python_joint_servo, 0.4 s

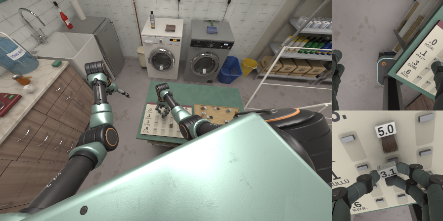R joints 25 -5 60 1 -95 133, 502 -172 66, -18 9 -98, -64 -76 5, 20, tips 0 -19 145, 12 20 147, -12 15 146. L joints 44 -17 61 -13 -105 99, 615 92 252, 0 0 -100, 0 -100 0, 126, tips 0 75 145, 12 -74 147, -12 -74 147. Torso joints 945. Base. Head -24 60. Camera 116 -27 829, 45 -20 -87, -41 -91 0
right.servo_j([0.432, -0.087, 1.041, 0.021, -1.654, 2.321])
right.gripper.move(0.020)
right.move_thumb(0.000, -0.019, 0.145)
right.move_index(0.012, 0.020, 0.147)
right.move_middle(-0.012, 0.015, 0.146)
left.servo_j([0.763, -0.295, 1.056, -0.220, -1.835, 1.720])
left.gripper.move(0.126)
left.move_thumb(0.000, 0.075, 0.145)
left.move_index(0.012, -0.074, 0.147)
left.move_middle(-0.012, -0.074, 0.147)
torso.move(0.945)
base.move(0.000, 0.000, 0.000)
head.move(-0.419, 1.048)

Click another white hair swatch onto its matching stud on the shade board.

right.servo_j([0.528, -0.163, 0.856, -0.024, -1.553, 2.444])
right.gripper.move(0.004)
right.move_thumb(0.000, -0.016, 0.144)
right.move_index(0.012, 0.014, 0.145)
left.servo_j([0.761, -0.296, 1.061, -0.221, -1.837, 1.720])
